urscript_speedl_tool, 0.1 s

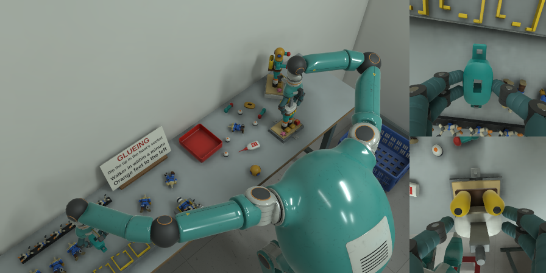R 315 1320 1151, 3 100 1, 75 -3 66, 62, tips 0 -40 145, 12 39 147, -12 39 147. L -438 1404 610, 0 100 1, -70 1 -72, 33, tips 0 25 145, 12 -25 146, -12 -25 147. Base. Camera 1475, -3 80 60, 100 3 0

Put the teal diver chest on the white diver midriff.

speedl(in_tool([0.000, 0.000, 0.000, 0.00, 0.00, 0.00]), a=5) # right
rq_move(128) # right
set_thumb([0.000, 0.000, 0.000]) # right
set_index([0.000, 0.000, 0.000]) # right
set_middle([0.000, 0.000, 0.000]) # right
speedl(in_tool([0.000, -0.001, -0.013, 0.00, 0.00, 0.00]), a=5) # left
rq_move(218) # left
set_thumb([0.000, 0.000, 0.000]) # left
set_index([0.000, 0.000, 0.000]) # left
set_middle([0.000, 0.000, 0.000]) # left
set_base([0.000, 0.000, 0.00])
